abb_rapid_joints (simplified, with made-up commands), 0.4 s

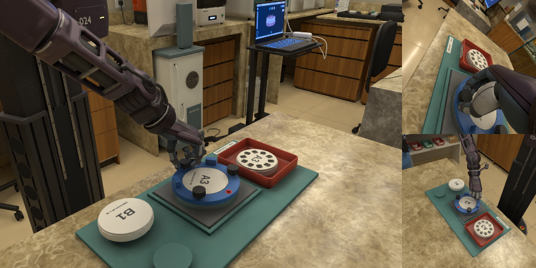R joints 96 50 -140 112 31 -17 59, 442 -154 64, -1 -1 -100, 70 72 -1, 19, tips 13 24 105, 20 56 105, 5 54 105, -8 34 55, -18 33 50. Torso joints 775. Base. Camera 699 -678 427, -34 82 -45, 92 39 0
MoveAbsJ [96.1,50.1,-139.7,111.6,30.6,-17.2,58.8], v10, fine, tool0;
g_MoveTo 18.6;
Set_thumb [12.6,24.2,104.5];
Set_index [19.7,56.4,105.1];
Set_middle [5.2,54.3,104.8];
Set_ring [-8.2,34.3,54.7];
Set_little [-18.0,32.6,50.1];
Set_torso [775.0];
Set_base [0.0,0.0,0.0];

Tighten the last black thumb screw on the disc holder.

MoveAbsJ [83.2,54.2,-122.4,117.7,24.7,-41.1,74.2], v200, fine, tool0;
g_MoveTo 0.7;
Set_thumb [19.2,66.8,77.9];
Set_index [16.8,31.8,95.0];
Set_middle [3.9,34.4,94.0];
Set_ring [-8.2,34.3,51.3];
Set_little [-16.5,32.6,46.7];
